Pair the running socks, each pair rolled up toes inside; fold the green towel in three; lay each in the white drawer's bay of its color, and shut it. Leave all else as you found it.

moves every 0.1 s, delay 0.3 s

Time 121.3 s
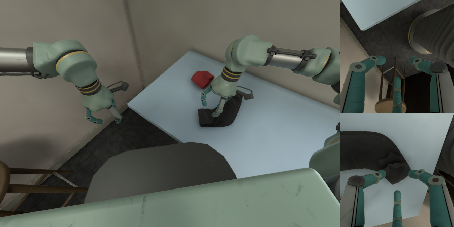C556 R545614338488598485411483458058t500463647i532518646m468519646e613551313 L442606322499600500586500448060t500538647i533481647m467481647e380531294 E492556

R485494499501481482500
R484497499501481482500
R483499499501481482500
R483500499501481483500
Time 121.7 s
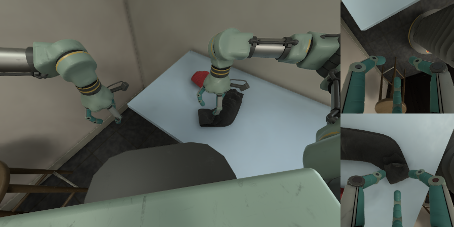C556 R542610338510598485419499441058t500463647i532518646m468519646e602544322 L442606322499600500586500448060t500538647i533481647m467481647e380531294 E492556

R484500499501482483500
R484500498501482483500
R487501498500484485500
R489500498500487488500
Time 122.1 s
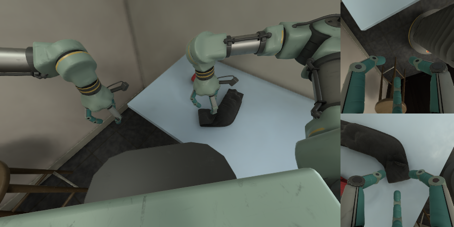C556 R538610338531595490434513426059t500463647i532519646m467519646e588540330 L442606322499600500586500448060t500538647i533481647m467481647e380531294 E492556

R493500499500492492500
hold
hold
R501499499
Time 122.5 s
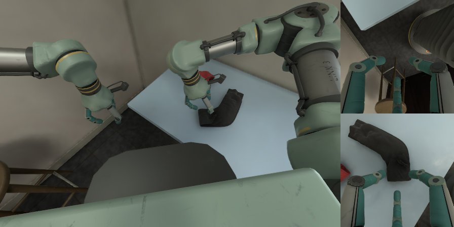C556 R534610338547588497451523416059t500463647i532519646m467519646e573536334 L442606322500600500586500448060t500538647i533481647m467481647e380531294 E492556

hold
hold
hold
hold
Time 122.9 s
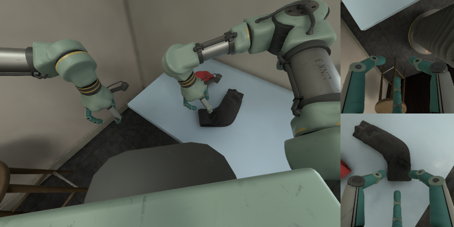C556 R533610338550586499455525414059t500463647i532519646m467519646e570536335 L442606322500600500586500448060t500538647i533481647m467481647e380531294 E492556

R501499499
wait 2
R502505498500500498500
R502510497500500495500
R502519496500500490500
R502525496500500487500
R502529497500500485500
R503529497500500486500
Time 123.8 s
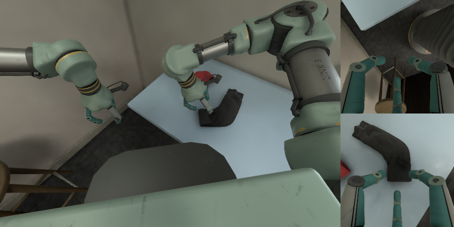C556 R534612338551586499455526414059t500463647i532519646m467519646e569536335 L442606322500600500586500448060t500538647i533481647m467481647e380531294 E492556

R503526498500500490500
R503521498t500505500i497498500m503498500
R503514499i496497500m504498500
R504508499t500506500i493495500m507496500
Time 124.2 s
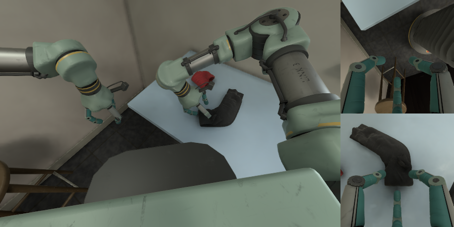C556 R535620337563578498459531414059t500463647i532519646m467519646e560541337 L442606322500600500586500448060t500538647i533481647m467481647e380531294 E492556

R504505499t500506500i496497500m504498500
R504503499t500509500i494496500m507496500
R504503499t500506500i496498500m509495500
R504502499t500508500i493496500m510494500
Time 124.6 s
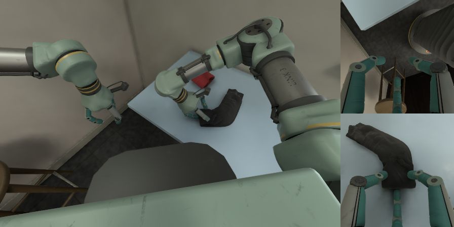C556 R535625337567574498461533414050t500468647i529517646m471517646e557545337 L442606322500600500586500448060t500538647i533481647m467481647e380531294 E492556

R504502499i490494500m510494500
R504502499t500509500i490494500m506496500
R504503499t500508500i490494500m504498500
R504503499i495498500m505498500
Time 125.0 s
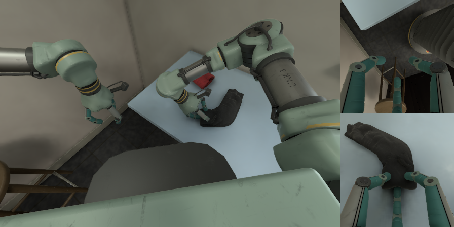C556 R536626337567574498461533414033t500476647i523513646m480512647e558546337 L442606322500600500586500448060t500538647i533481647m467481647e380531294 E492556

R504503499t500506500i495498500m505498500
R503502499m505497500
Rt500506497i493496496m506496496
R502500499t500511494i486492492m513492492
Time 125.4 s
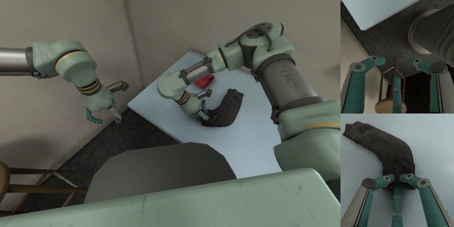C556 R537627337567574498461533414015t500485647i512507647m486508647e558547337 L442606322500600500586500448060t500538647i533481647m467481647e380531294 E492556

Rt500510495m512493493
Rt500512494i484491491m515491491
Rt500512494i484491490
R502493499500498504500i483491490m516491491
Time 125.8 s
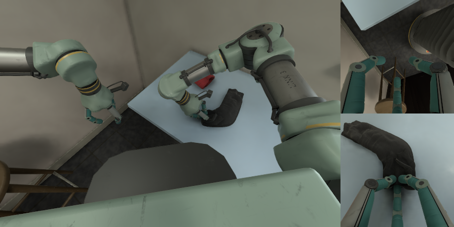C556 R538628337567574498461533414006t500490646i509505646m490506646e559548337 L442606322500600500586500448060t500538647i533481647m467481647e380531294 E492556

R505481500500496511500t500512494
R509470502500493518500m516491490e553487492
R514464503500492523500e569489485
R517463504499491525500e575496480
R519467505499491525500e576501475
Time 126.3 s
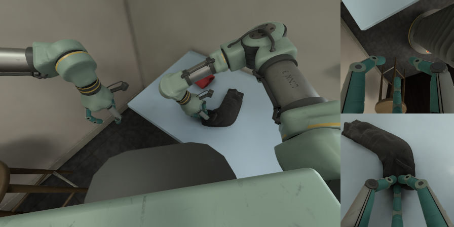C556 R538627337565576499461532414005t500490646i509505646m490506646e562547337 L442606322500600500586500448060t500538647i533481647m467481647e380531294 E492556

R520469506498491525500e574507470
R522473507497491525500
R523478507496491525500
R525481508496491525500
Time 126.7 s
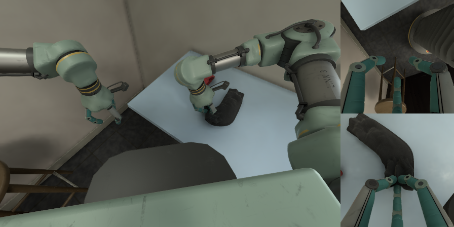C556 R542617338544590503462522410005t500490646i509505646m490506646e583544332 L442606322500600500586500448060t500538647i533481647m467481647e380531294 E492556

R526485509496491524500
R527490509495491524500
R527494510495490524500
R527498510494490524500
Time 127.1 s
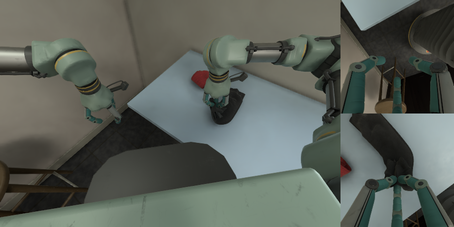C556 R547610341518598503467509406005t500491646i509505646m490506646e604547321 L442606322500600500586500448060t500538647i533481647m467481647e380531294 E492556

R526503510494490524500
R525508509493491524500
R524512508492491524500
R522516508492491524500
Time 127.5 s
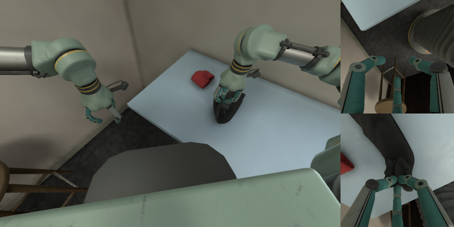C556 R555608344493600497475496403004t500491646i508505646m490506646e618553308 L442606322499600500586500448060t500538647i533481647m467481647e380531294 E492556

R520519508491491524500
R518523507491491524500
R516526506490491523500
R513530505490490523500
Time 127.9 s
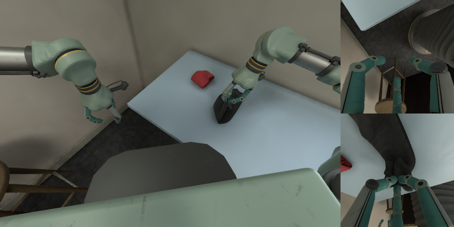C556 R561611346469594487487483402004t500491646i508505646m490506646e625558300 L442606322499600500586500448060t500538647i533481647m467481647e380531294 E492556

R509527504491492519500
R505518502
R502509500497497506500
hold
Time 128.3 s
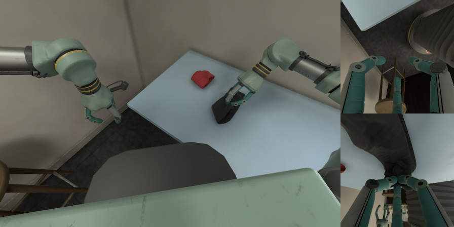C556 R566618348449582474502471404004t500492645i508505646m490506646e624565299 L442606322499600500586500448060t500538647i533481647m467481647e380531294 E492556

hold
hold
R499498499
Ri485491490m515491490
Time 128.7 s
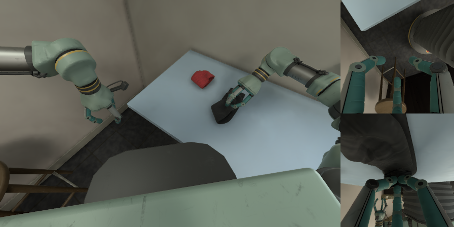C556 R567623349442574467510467406004t500492645i508505646m490506646e622569301 L442606322499600500586500448060t500538647i533481647m467481647e380531294 E492556

Rt500501498i494496495m507496495
Rt500483501i512506500m490506499
Rt500475501i524513500m478513500
Rt500474501i526515501m476515501
Rt500482500i518511501m482510501
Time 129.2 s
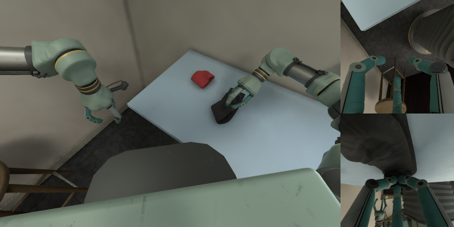C556 R567623349442574467511466406005t500490645i509505646m489506646e622569301 L442606322499600500586500448060t500538647i533481647m467481647e380531294 E492556

Rt500491500i508505500m492504500
Rm498501500
hold
R499495499502501496500
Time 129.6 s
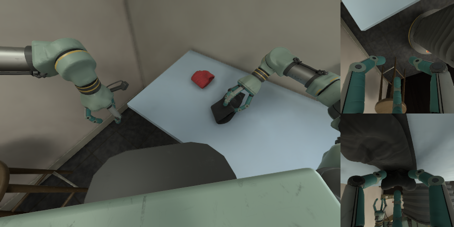C556 R567623349442574467511467406060t500463646i533519647m467519646e622569301 L442606322499600500586500448060t500538647i533481647m467481647e380531294 E492556

R499491499504501492500
R499484499507502486500
R499480498509503481500
R499477498510504478500
R498476498511504476500i499500500m501500500
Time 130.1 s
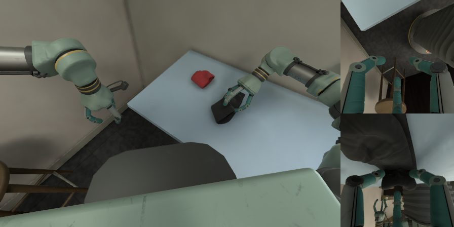C556 R567622349444576468509467406062t500461646i534519646m466520646e622568301 L442606322499600500586500448060t500538647i533481647m467481647e380531294 E492556

R496477498511504476500t500501500
R492478497511503476500
R487481496511504476500
R483485494511503476500
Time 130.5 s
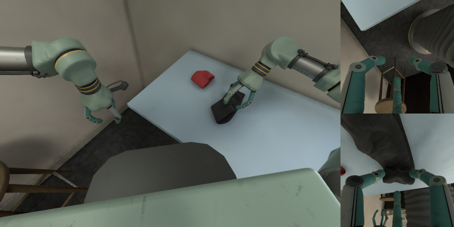C556 R568617349460589478500475403062t500461646i534520646m466520646e624562300 L442606322499600500586500448060t500538647i533481647m467481647e380531294 E492556

R480489492511504476500
R478493491511504476500t500501500i499499500m501499500
R477495491511504476500i500499500m500499500
R476497491511504476500
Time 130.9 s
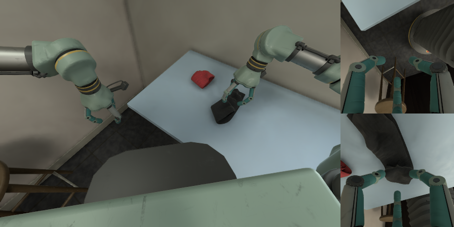C556 R566612349484598489492488401061t500461646i533520646m467520646e623557303 L442606322499600500586500448060t500538647i533481647m467481647e380531294 E492556

R476498491510504476500
R476499491510504476500t500499500
R477499491510504476500
R478498491511504476500i500501500
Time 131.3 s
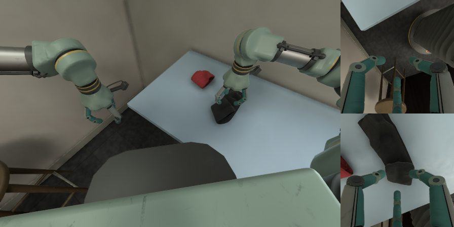C556 R560610346509600501486502401060t500462646i533519646m467519646e616553311 L442606322499600500586500448060t500538647i533481647m467481647e380531294 E492556

R481498492510503479500
R485498494508502483500
R491498495505502489500
hold
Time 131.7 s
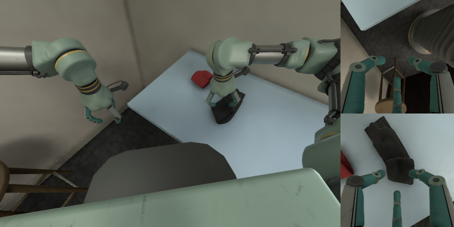C556 R554610344533594510485516402060t500461646i533519646m467519646e602546323 L442606322499600500586500448060t500538647i533481647m467481647e380531294 E492556

hold
hold
hold
R500499499
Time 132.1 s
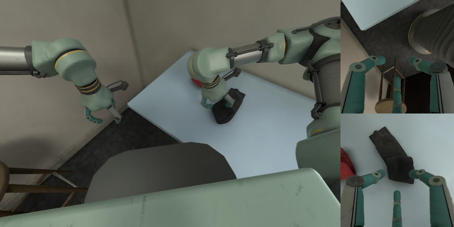C556 R550610343547587516486525404061t500461646i533519646m467519646e590540329 L442606322500600500586500448060t500538647i533481647m467481647e380531294 E492556

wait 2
R499499499
hold
R499499499
hold
